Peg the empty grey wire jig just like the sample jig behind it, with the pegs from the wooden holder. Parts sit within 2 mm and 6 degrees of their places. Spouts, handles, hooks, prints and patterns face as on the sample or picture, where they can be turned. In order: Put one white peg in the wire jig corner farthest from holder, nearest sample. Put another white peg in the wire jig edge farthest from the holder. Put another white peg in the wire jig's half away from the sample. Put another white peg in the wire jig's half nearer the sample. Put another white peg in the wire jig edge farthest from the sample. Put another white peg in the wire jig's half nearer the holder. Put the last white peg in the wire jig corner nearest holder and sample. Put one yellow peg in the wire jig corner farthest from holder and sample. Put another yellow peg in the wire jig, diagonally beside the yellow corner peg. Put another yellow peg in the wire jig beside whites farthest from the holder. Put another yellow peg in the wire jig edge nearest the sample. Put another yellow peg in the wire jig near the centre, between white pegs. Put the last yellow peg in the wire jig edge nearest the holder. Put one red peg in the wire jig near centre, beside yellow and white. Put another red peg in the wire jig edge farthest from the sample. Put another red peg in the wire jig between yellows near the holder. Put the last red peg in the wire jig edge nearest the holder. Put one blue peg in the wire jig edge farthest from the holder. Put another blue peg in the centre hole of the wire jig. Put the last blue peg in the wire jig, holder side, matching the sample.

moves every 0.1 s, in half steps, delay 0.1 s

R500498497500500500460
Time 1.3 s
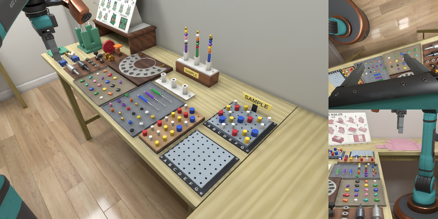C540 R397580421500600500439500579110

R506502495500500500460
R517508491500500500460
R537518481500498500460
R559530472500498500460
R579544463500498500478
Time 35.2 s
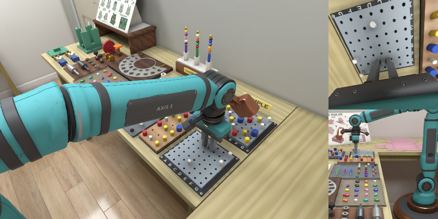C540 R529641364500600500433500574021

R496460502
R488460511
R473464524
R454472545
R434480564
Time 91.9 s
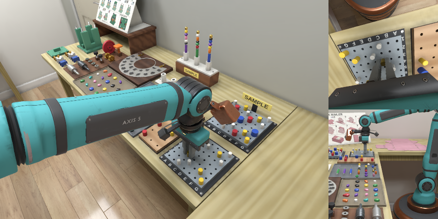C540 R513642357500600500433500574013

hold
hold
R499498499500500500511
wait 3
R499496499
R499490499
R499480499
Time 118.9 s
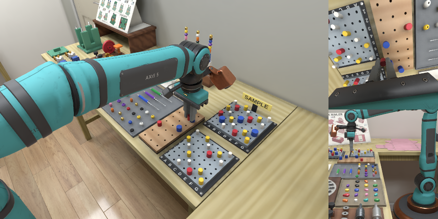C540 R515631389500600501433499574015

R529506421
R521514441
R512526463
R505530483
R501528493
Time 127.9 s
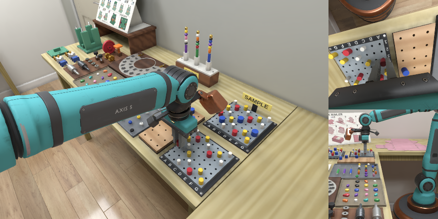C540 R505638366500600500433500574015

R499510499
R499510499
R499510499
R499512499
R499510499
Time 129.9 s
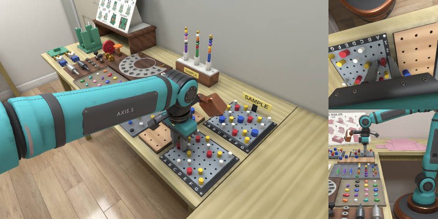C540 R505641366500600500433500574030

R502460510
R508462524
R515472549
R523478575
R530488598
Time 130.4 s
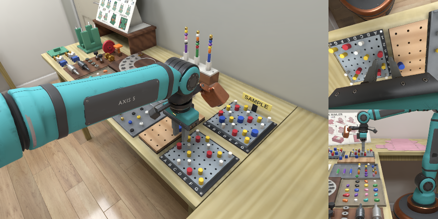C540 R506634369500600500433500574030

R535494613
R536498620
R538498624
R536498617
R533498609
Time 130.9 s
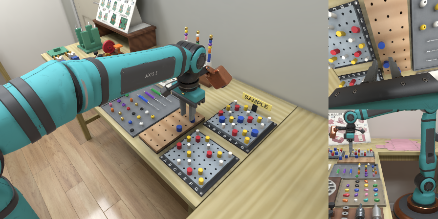C540 R514633395500600499433500574030

R526506587
R518516563
R511528535
R505532515
R500534503
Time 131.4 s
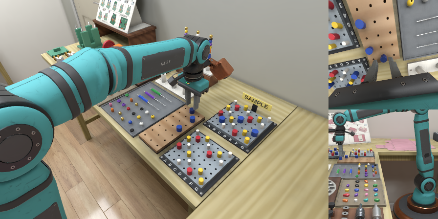C540 R519635410500600499433500574030

R500530497
R500522497
R500514497
R499508499
hold
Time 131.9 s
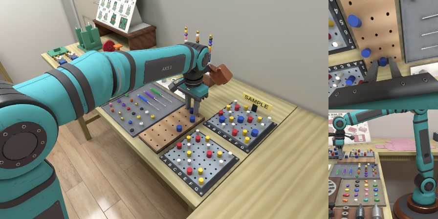C540 R519641411500600500433500574030

hold
hold
R500496497501500499470
hold
R499498499
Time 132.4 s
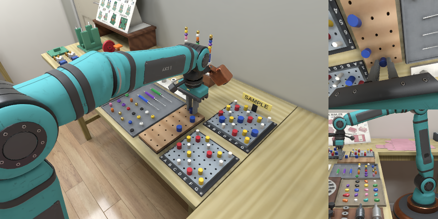C540 R519642411500600500433500574019

hold
hold
R499492499
R499484499
R499472499
R500462497
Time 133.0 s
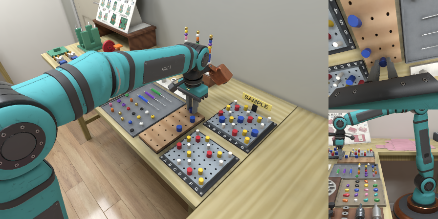C540 R519641411501600500433500574019

R501456487
R503456470
R506460443
R510470417
R513480393
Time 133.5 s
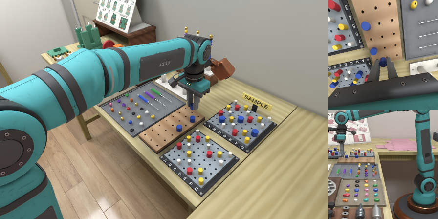C540 R520633405500600500433500574019

R513490378
R516494369
R517498365
R517498365
R517498365
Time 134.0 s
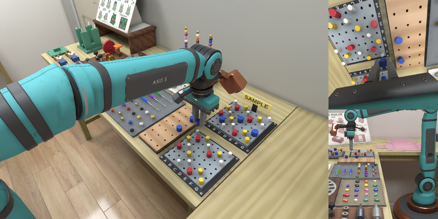C540 R523631380500600501433500574019

R515496363
R515498366
R516498372
R513498383
R510506405
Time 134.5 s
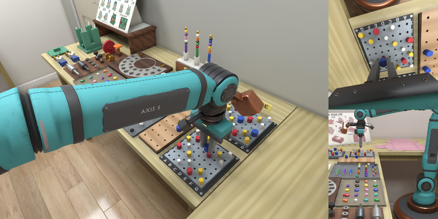C540 R526631352500600501433499574019

R507514429
R505526459
R502532480
R500528494
R499522499
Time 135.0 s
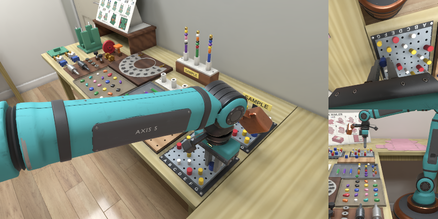C540 R528635340500600500433500574019

R497512500500500500500
hold
hold
R499498499
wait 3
R499500499
R499504499
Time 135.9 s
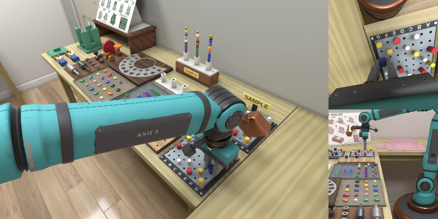C540 R528638340500600500433500574019

R499508499
R499510499
R499512499
R499512499
R499514499
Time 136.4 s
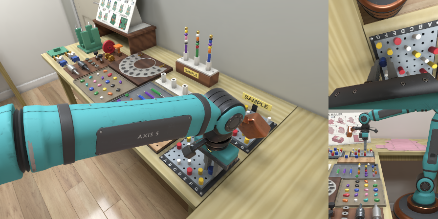C540 R528640340500600500433500574019

R499512499
hold
hold
R499498499
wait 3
R499498499500500500511
hold
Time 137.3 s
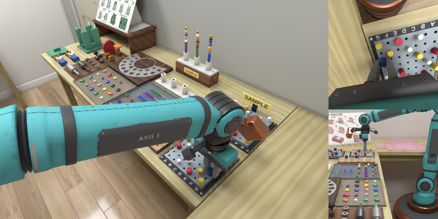C540 R528642340500600500433500574019

hold
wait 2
R499492499
R499484499
R499474499
R497464500
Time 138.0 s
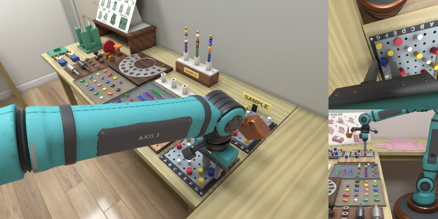C540 R528641340500600500433500574030

R498462509
R494462522
R491468546
R487478571
R482486597
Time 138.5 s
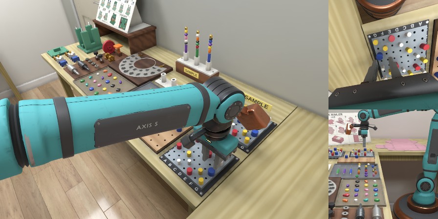C540 R527634345500600500433500574030

R480492617
R478496626
R476496630
R476498630
R478498631
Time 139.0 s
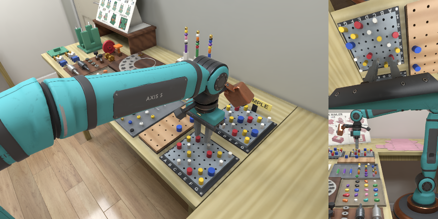C540 R523632369500600500433501574030

R477498626
R480500617
R482504597
R488514573
R492524544
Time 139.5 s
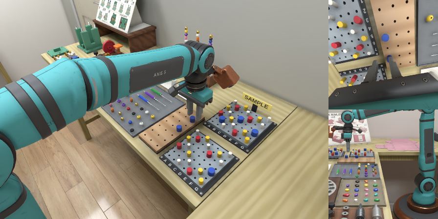C540 R519633394500600500433501574030

R495532520
R497534506
R499532499
R500524497
R500516497
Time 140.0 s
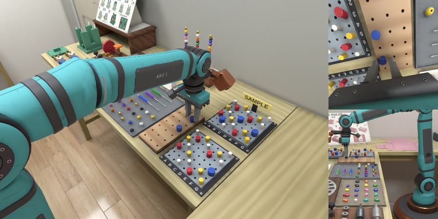C540 R518640398500600500433500574030

R500508497
hold
hold
hold
R499498499500500500470
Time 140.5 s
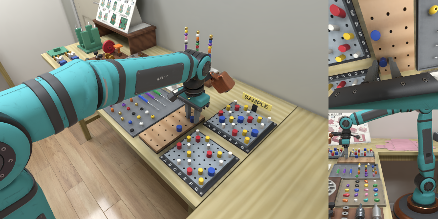C540 R518642398500600500433500574030

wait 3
R499496499
R499490499
R499482499
R499470499
R500462497
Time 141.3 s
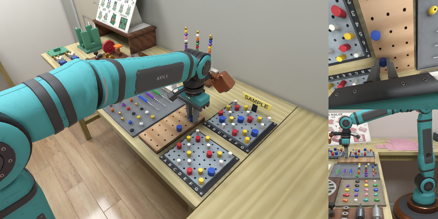C540 R518641398500600500433500574019

R499454486
R501456469
R503462443
R503472422
R504484401
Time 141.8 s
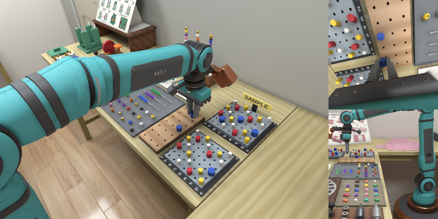C540 R519633394500600500433500574019

R505492391
R504496385
R504498385
R504498391
R505500402
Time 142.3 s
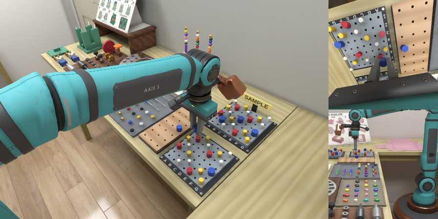C540 R520631372500600501433499574019

R503508425
R502518448
R500528470
R499530486
R498528496
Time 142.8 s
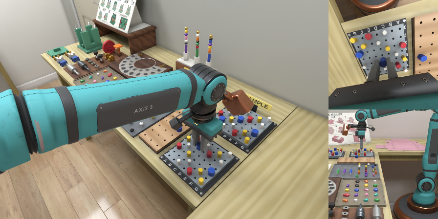C540 R521634357500600500433500574019

R499520499
hold
hold
hold
hold
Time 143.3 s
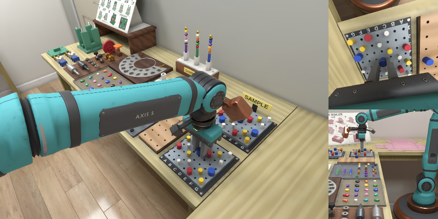C540 R521638357500600500433500574019

R497500500
R497502500
R497506500
R499508499
R499510499
R499510499
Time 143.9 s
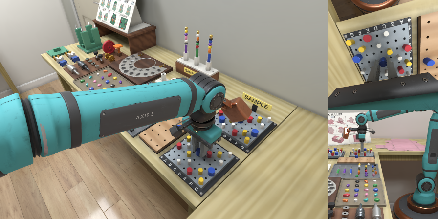C540 R520639357500600500433500574019

R499512499
R499512499
R499508499
R499504499
hold
